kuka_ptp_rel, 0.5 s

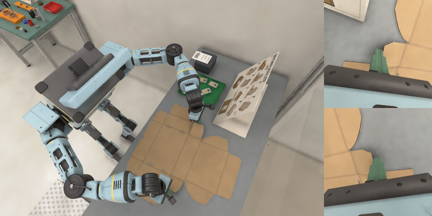R joints 118 25 -75 66 77 -80 32, 707 -163 854, 28 17 -95, 14 -98 -13, 0. L joints 127 41 -93 87 82 -75 56, 650 239 853, 30 -6 -95, 14 -98 11, 0. Torso joints 302. Base. Camera 814 -254 1864, -34 39 -86, 82 56 -7

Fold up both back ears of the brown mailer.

R: PTP_REL {A1 0.41, A2 -4.18, A3 4.49, A4 -0.06, A5 4.55, A6 0.90, A7 5.01}
L: PTP_REL {A1 1.23, A2 -4.79, A3 2.73, A4 -2.23, A5 5.37, A6 4.25, A7 3.63}
L: GRIP(0.4)
